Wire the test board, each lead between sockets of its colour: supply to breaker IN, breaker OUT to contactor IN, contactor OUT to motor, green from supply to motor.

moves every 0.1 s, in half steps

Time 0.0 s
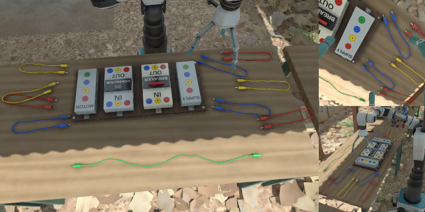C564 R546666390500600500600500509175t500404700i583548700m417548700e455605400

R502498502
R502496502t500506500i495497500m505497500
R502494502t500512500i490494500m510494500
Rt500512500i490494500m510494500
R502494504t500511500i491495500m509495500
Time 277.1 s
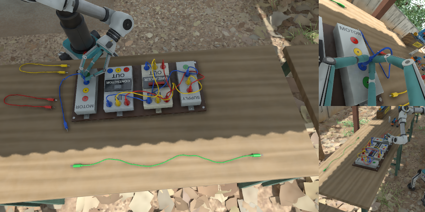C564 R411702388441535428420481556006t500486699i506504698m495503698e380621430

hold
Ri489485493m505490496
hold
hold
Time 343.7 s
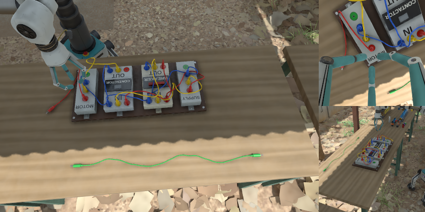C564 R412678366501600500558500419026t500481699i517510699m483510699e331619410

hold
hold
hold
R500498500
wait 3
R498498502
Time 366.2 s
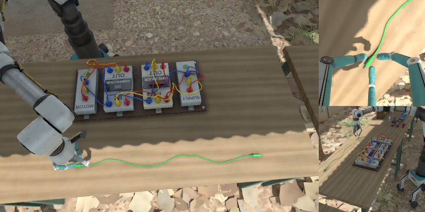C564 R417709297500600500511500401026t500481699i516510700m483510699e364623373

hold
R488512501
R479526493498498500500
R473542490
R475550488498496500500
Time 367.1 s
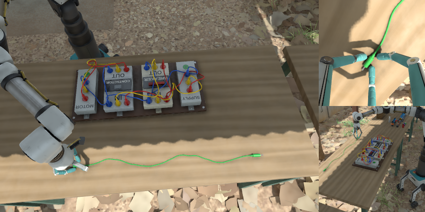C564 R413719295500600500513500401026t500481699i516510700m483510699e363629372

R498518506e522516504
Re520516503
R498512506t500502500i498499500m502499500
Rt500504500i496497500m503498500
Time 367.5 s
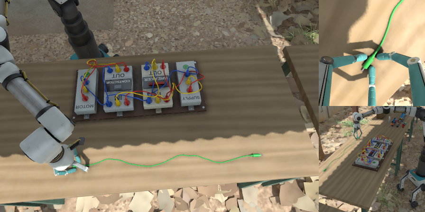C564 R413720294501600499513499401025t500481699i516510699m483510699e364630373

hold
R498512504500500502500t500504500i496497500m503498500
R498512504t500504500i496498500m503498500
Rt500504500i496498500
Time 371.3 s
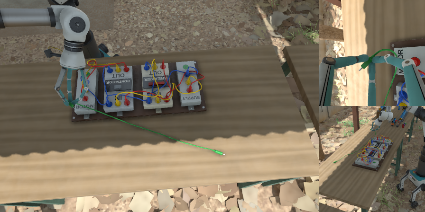C564 R410684349474578442541563566006t500485699i505504698m494504698e342602376

R495498599504414588500e586458524
R495500599505418592500t500512496e599450533
R495500601507422594500e607450540
R495498601507426596500
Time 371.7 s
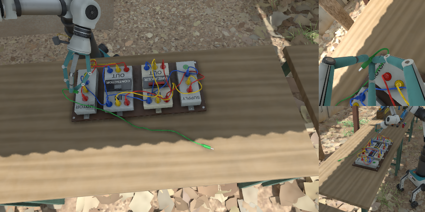C564 R409683363469565431478565572006t500485699i505504698m494504698e356595380

R496500605509430598500e622466553
R494502609509434602500e638458574
R492506613511440601500e650456597
R493514619512446603500e661456621
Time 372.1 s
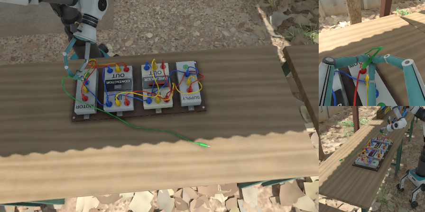C564 R409683376465554423431541560006t500485699i505504698m494504698e377589390

R493526619511452599500e667470642
R493550599511460589500e658502635
R493572573510468576500t500514495i495489496e634542598
R493580541508480552500t500513496i496490497m502492498e596564555
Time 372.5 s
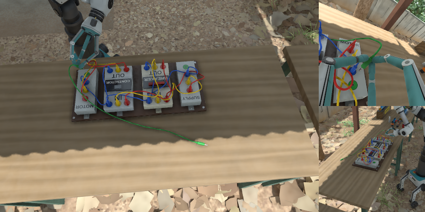C564 R408688393462538416408491538006t500485699i505504698m494504698e403587410

R495574520
R497552508t500512496
Rt500511497i490493496m509495496
hold
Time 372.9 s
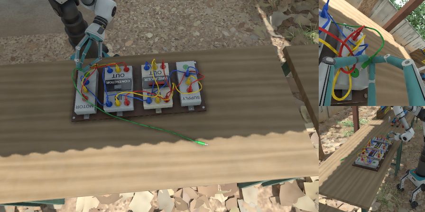C564 R407698395461535415408478533006t500485699i505504698m494504698e411595413

hold
hold
hold
hold
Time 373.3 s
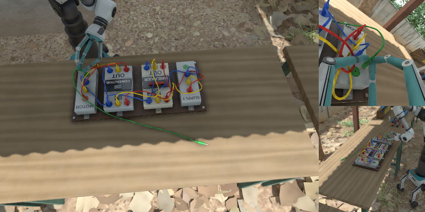C564 R407698396461536415408478533006t500486699i505505698m495505698e411595413

R500498502
R502498500
hold
hold
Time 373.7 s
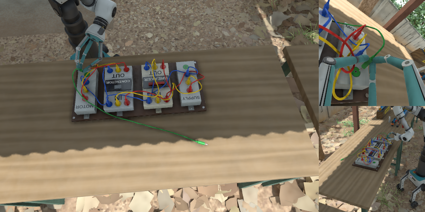C564 R407698395461536415408478533006t500486699i505505698m495505698e411595413

hold
hold
R502504502
R504510500
R504514500
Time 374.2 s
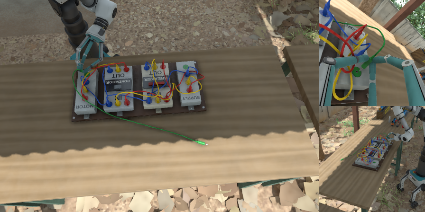C564 R408699395461536415408478533006t500486699i505505698m495505698e411596413

R502514500
R500512502
R500510504
R503506510
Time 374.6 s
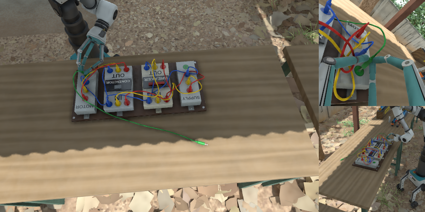C564 R408702395461536415408478533006t500486699i505505698m495505698e412598413

R505500516
R508498522
R508500523t500512496i488490494m510492495
R507502520t500513495i486489493m512491494
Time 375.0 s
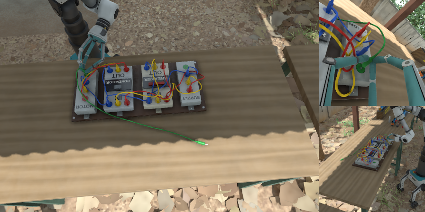C564 R409702397461535415408478533006t500486699i505506699m495505697e414599414

R505504514t500515495i484488492m514490494
R503506510
R500508506
R500510504
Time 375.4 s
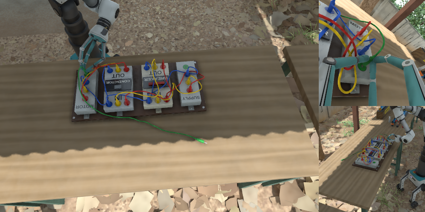C564 R410702398461535415408479533005t500487698i506505699m497505697e415600415

R500512504
hold
Rt500512496i486490493m509492495
Rt500506499i493494497m502496499
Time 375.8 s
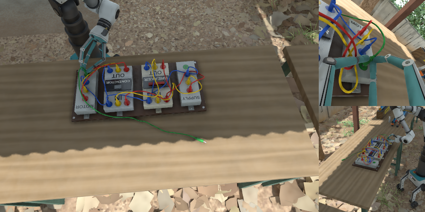C564 R410703398461535415408479533005t500487698i506506699m497505697e415601415

hold
hold
hold
R498500502500500500500
R498496500502500498500t500504499i496495498m499498500
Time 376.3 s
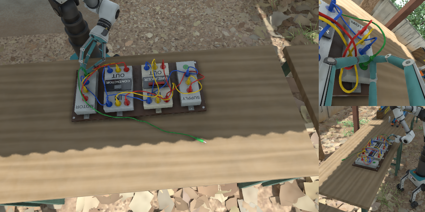C564 R410703398461535415408479533006t500487699i507506699m497505698e415601415

R498488498517504491500t500499500i503500499m492501501
R498482494537508479500t500496500i508502500m488504501
R497472490558512466500t500495500i509503500m489505501
R495466484575514456500t500496500i508503501m494503501e284406369
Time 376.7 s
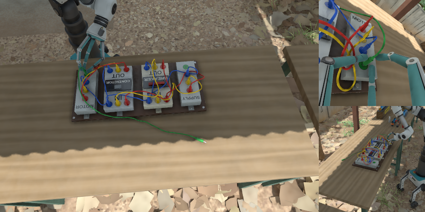C564 R409702398463554425407483533022t500482699i515509699m485509699e405594407

R495464482585516450500i502501501e237424363
R495466482588516447500e212462371
R495472482588516445500i499499500e199514382
R495478482588516445500t500501500e202560402
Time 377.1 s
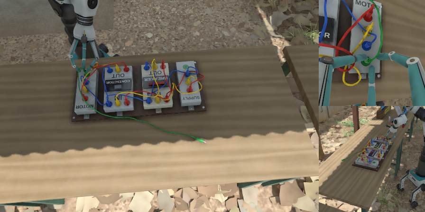C564 R409700397478590461407493536024t500481699i516509700m484509700e364585387

R495484482583516450500e232598423
R495488484567512459500e281612446
R495492488548510470500t500503500i495498500m504498500e349602467
R498496494529506482500t500504500
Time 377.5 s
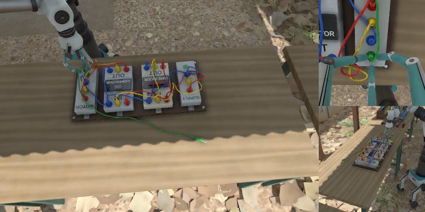C564 R409700396498600496409500541019t500484699i513508700m486508700e328599378

Rt500504500i496498500m504498500
Ri496498499m504498499
Rt500507498i490494496m510494496
Rt500501500i498499499m502499499
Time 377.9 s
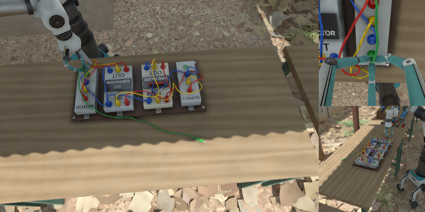C564 R410700396500600500409500542004t500490698i506504698m494504697e323603377

Rt500504499i494496498m505497498
Rt500509497i489493496m510494497
Rm511494496
Rt500509497i489493495m510494496
R500500502
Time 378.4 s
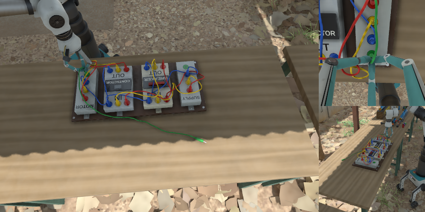C564 R410700396500600500409500542001t500491698i505503698m495503697e323603377

R500504504t500509497e498514496
R498512504e495526492
R496522504t500510497i488493495m511494496e495534490
R494528504t500511496i486492494m513493495e491540489
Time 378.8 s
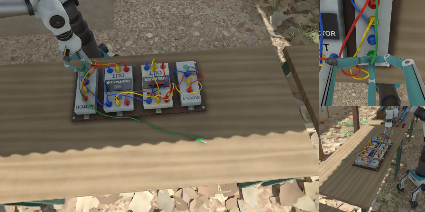C564 R410700396501600500409501542001t500491698i505503697m495503697e323605376

R492534505500500502500t500513495i484490493m515491493e493540488
R492536505t500514495m516491493e497538490
hold
Rm515491494
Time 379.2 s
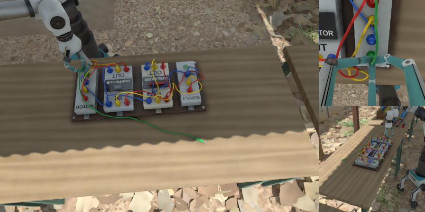C564 R409702397501600499409501541001t500491698i505504696m496503696e322609375

hold
Rt500509497i489493497m510494497
Rt500504499i495496500m503497500
hold
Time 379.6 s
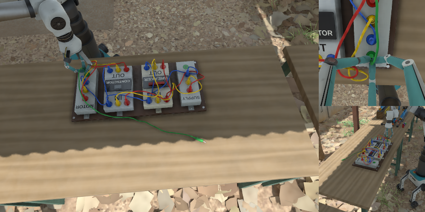C564 R409703397501600499409501541002t500491697i504505697m495504697e323610375

R496514502t500504500i497496499m502497500
R496498502t500499501i502499500m498500501
R498478502t500494501i508503501m492503502
R498456502498500500500t500491501i512505502m489505502
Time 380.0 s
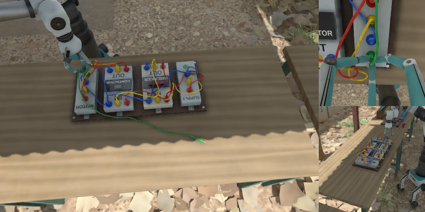C564 R409702396500600500409500542011t500486699i509506698m491506698e322610375

R500426504t500492501i510505502m490505502
R500398506t500496501i505502501e481462515
R500388506
R500388504
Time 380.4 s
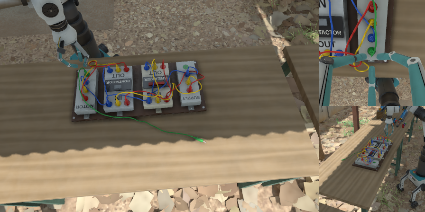C564 R409688396501600498409502541026t500480700i516509699m483510700e320605377

R498408504
R498440504
R500468504
hold
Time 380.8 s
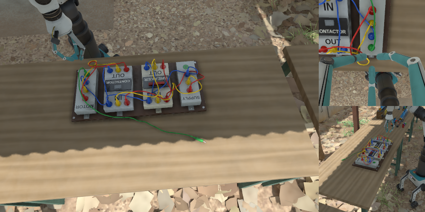C564 R409678397501600499409501541026t500480700i516509699m483510700e319601379

hold
hold
hold
B502500501
B510501506
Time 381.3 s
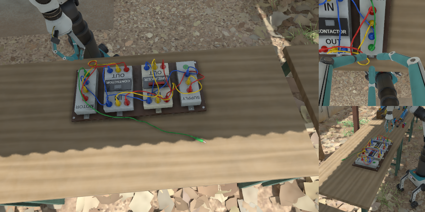C564 R409678397501600499409501541026t500480700i516509699m483510700e320601379

B523502513
B536504520
B548505526
B557506531
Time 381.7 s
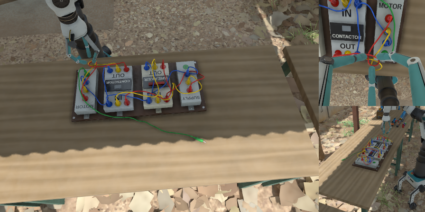C564 R426678391501600499407501537026t500480700i516509699m483510700e338601369

B563507535
B566508537
B567508538
B565508536
